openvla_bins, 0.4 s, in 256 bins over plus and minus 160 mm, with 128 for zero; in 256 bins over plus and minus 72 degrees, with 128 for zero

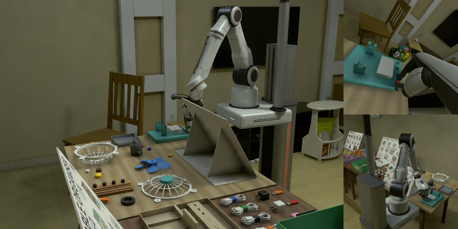R 89 74 1948, 1 96 28, -8 -27 96, 2, tips 22 49 177, 23 81 178, 10 63 92, -14 60 82, -31 58 75. Base. Camera 631, -1 -97 -26

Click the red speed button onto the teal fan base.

128 128 128 128 128 128 37 127 116 128 126 141 128 128 126 131 128 128 131 128 127 129 128 128 128
